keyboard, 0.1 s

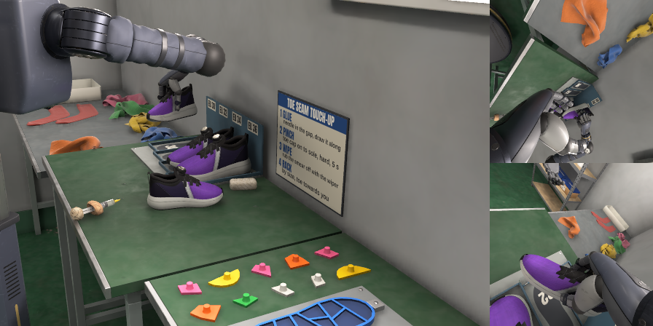R -243 461 1819, 7 99 -8, -80 11 59, 30, tips 15 21 124, 21 68 125, 4 66 125, -12 67 122, -28 68 109. L -647 400 1849, 91 -33 26, -34 -94 0, 72, tips 15 -4 124, 21 -91 126, 5 -90 125, -12 -90 122, -28 -93 108. Base. Camera 1504, 0 34 94, 100 0 0

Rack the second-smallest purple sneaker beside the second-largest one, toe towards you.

R> d10 f9 w2 i2 e5 j1 x15
